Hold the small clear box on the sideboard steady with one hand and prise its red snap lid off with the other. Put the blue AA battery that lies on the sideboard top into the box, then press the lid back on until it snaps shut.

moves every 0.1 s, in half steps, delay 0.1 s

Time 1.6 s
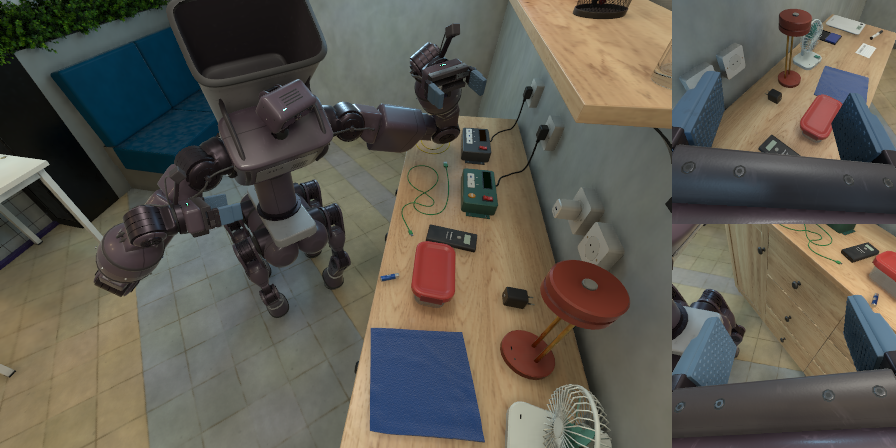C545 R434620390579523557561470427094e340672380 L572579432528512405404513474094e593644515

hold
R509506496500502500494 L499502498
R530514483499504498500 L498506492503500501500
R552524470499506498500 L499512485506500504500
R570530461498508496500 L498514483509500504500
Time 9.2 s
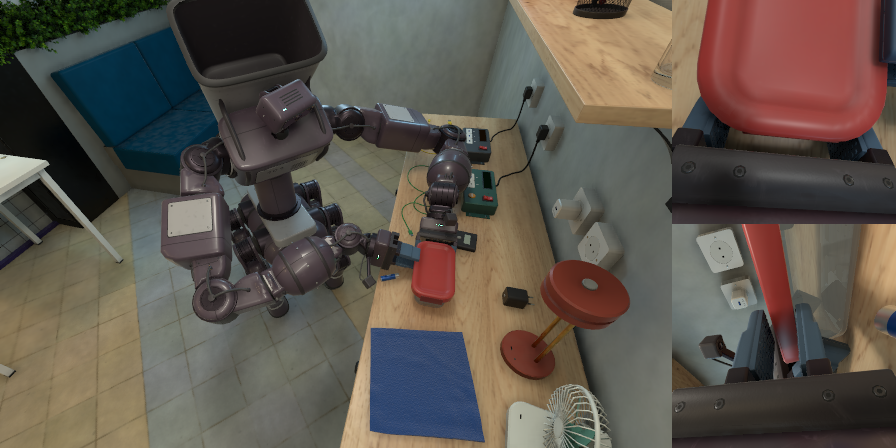C545 R546658375595517473483599505022e425658348 L558669381478562424404500528077e594648499

R500500500500500500494
hold
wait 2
R497498499 L500502500
R497494499 L502504499
R496492500 L504506500
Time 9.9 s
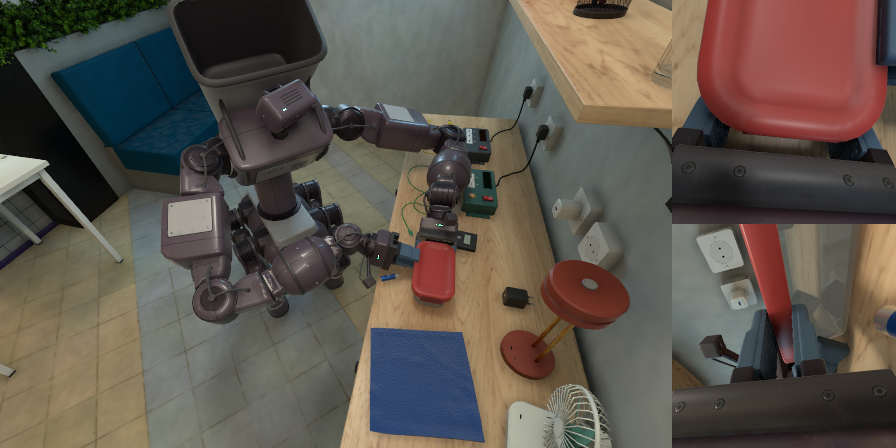C545 R546658375595517473484599505016e425658348 L558669381478562424404500528077e594649499

R495488503 L506508499
R494492501 L506510499
R494490501500500500504 L508512498
hold
hold
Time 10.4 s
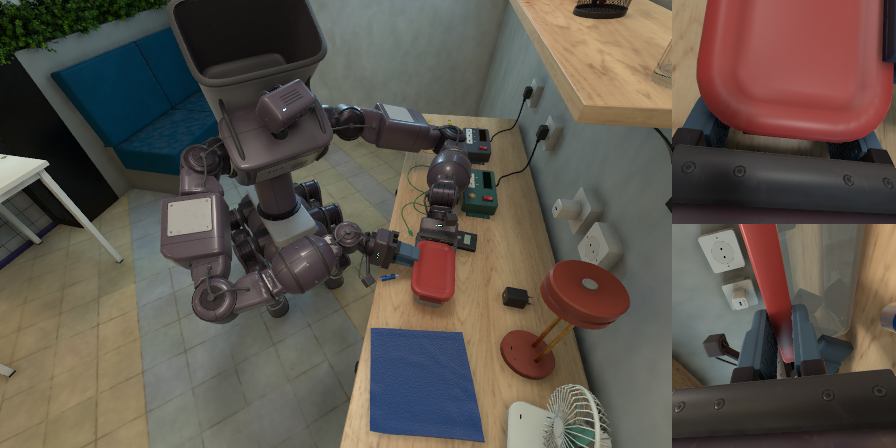C545 R546657375595517473483598504016e425657348 L558669381477561424404499528077e594649499

R494490501502498499500
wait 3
R496494502502498499530 L507510501
R498498501 L505506502
R500502500 L504504503
R498502501 L501500502
R482500504502500504500
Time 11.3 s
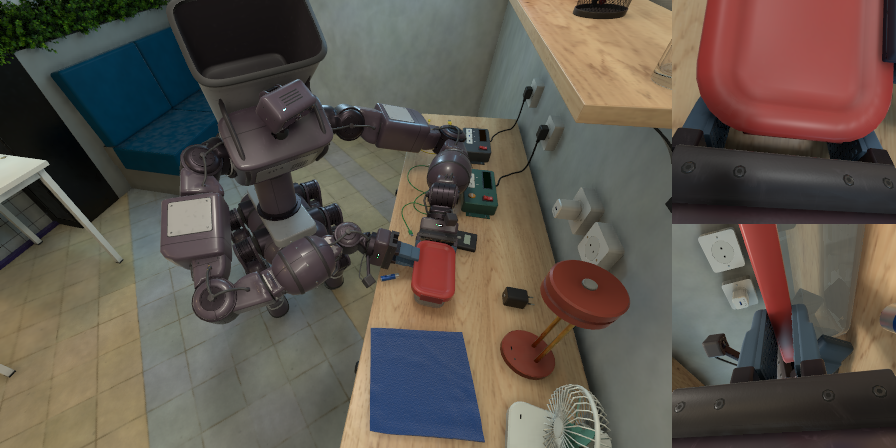C545 R546657375595517473484599505016e425657348 L558669381478561424404499528077e594649499

R463496507503500510500
R462490499506500517500
R470486488508500525500
R479484481509498531500
R484482477511498535500
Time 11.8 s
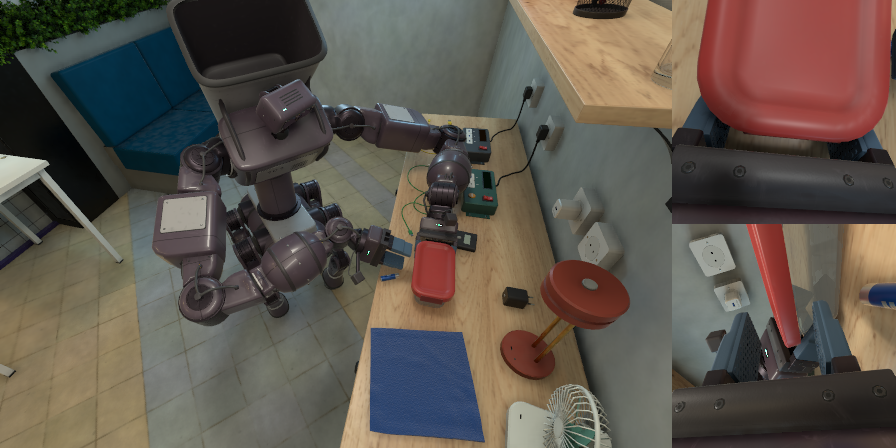C545 R538655374592529474472596509046e421650344 L558669381478562424404500528077e594649499

R487482473511500535500
R488482472511500535500
R489484474513498536500e505420488
R491484473513498536500
R494488474511500535500
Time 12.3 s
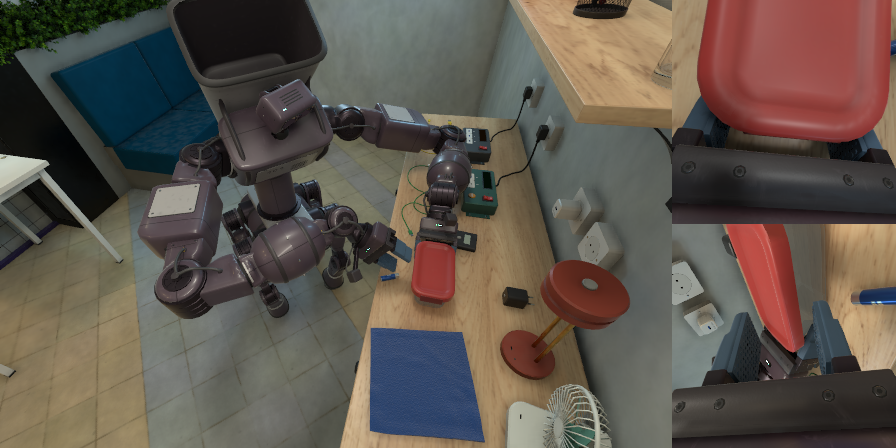C545 R535651368578559480444581517046e421628339 L558669381478562424404500528077e594649499

R497490472511500535504
R505492469512498537500
R508496462512498537508
R516502461512500534500
R521506461512500534504
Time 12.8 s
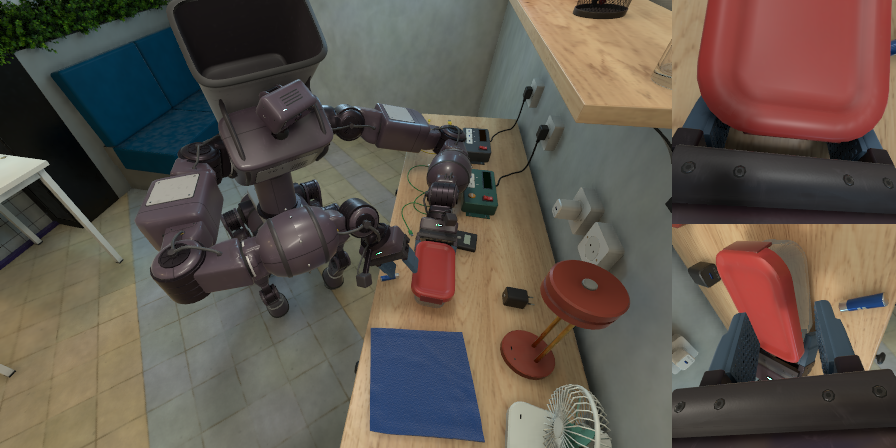C545 R535648359555583489420556524054e427616339 L558669381478562424404500528077e594649499

R525508461511500535500
R527508460511500535505
R529508459510498533500
R527508460510498533503
R524508463509500531500
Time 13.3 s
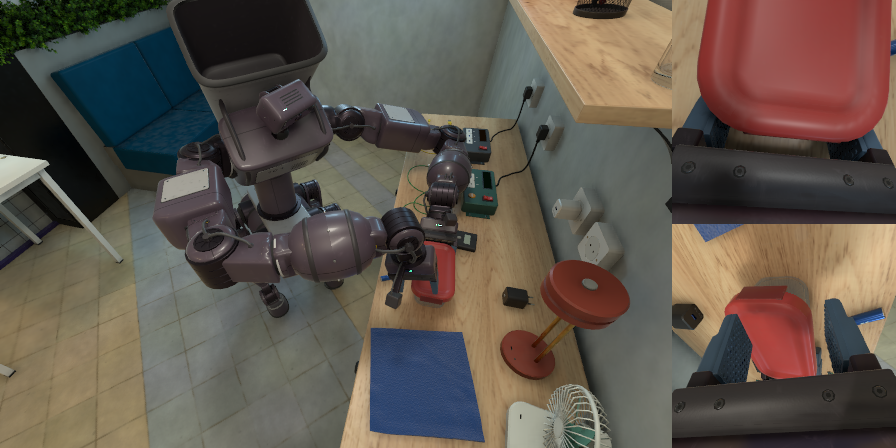C545 R541650349526597500407525527063e443613345 L558669381478562424404500528077e594649499

R522506467507500528500
R516504474506500521500
R511502481503500514500
hold
R503500496499500503500
